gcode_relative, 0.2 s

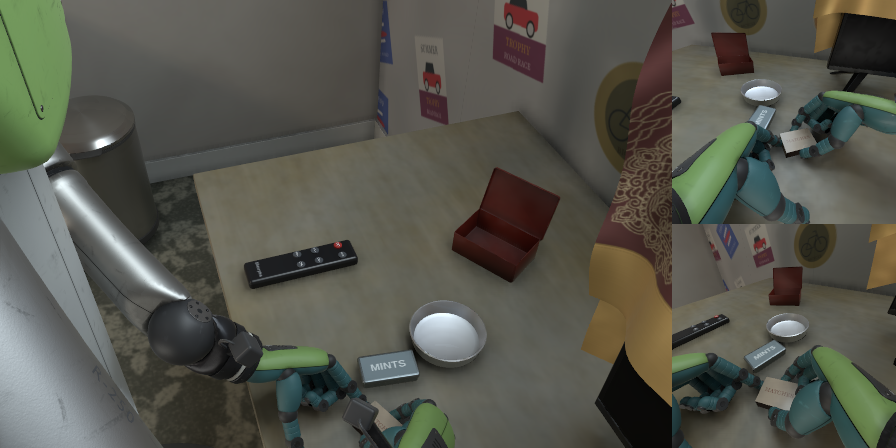R 369 -94 15, -32 56 -76, 86 50 0, 20, tips 15 23 124, 15 71 125, 6 44 66, -9 40 58, -21 39 53. L 310 -80 15, 29 -57 -77, -87 -50 4, 61, tips 15 5 124, 14 -99 126, 6 -43 74, -10 -40 66, -21 -39 60. Camera 224 -490 744, 16 71 -68, 98 -22 0

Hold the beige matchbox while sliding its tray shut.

T1 G91 G1 X0.0 Y0.0 Z0.0 A0.0 B0.0 C0.0 S4.8
T1 M100 (thumb) -0.5 -9.7 2.9
T1 M100 (index) -1.2 9.7 2.9
T1 M100 (middle) 0.0 0.0 0.3
T1 M100 (ring) 0.1 0.5 -0.3
T2 G91 G1 X-3.2 Y5.8 Z4.8 A0.0 B0.0 C0.0 S61.4
